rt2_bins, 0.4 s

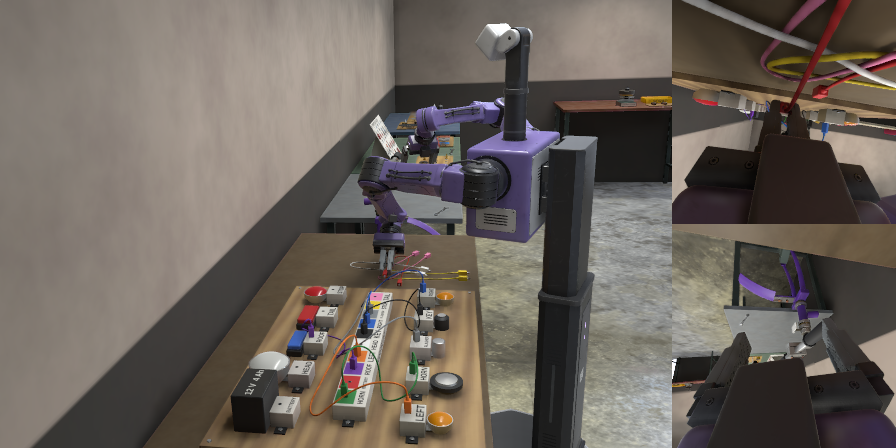R 467 -277 285, 39 -42 -82, 74 68 0, 94. L 391 135 45, -25 78 -57, -95 -31 0, 12. Base. Camera -438 1757 749, 50 -81 -29, -86 -51 -4

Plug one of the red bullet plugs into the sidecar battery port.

0 128 128 128 128 128 128 0 125 123 202 66 115 142 255 128 128 128
